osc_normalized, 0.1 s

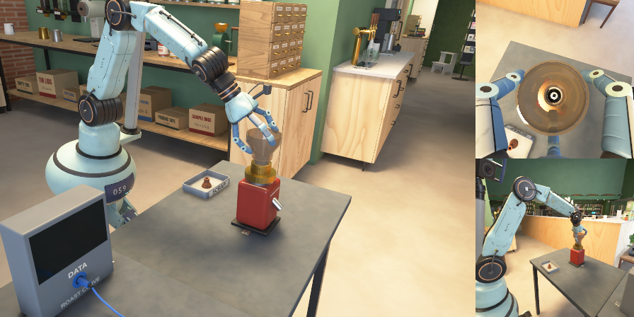R 617 4 273, 59 23 -77, -6 -94 -33, 92, tips 0 -59 146, 46 24 146, -46 22 147. Base. Camera 1003 -848 626, -44 80 -40, 86 50 5

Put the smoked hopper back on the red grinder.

[0.000, 0.000, -0.011, 0.000, 0.000, 0.000, -0.09, 0.000, 0.000, 0.000, 0.000, 0.000, 0.000, 0.000, 0.000, 0.000, 0.000, 0.000, 0.000]
